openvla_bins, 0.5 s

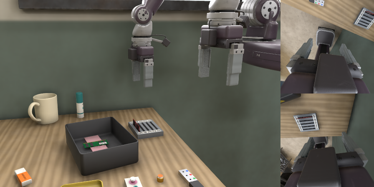R 6 -47 912, 1 96 27, -39 -25 89, 94. L 193 -44 639, 0 96 27, -42 -24 88, 94. Camera 350, 0 -96 -27

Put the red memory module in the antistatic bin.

112 186 70 130 143 133 255 128 128 128 128 128 128 255
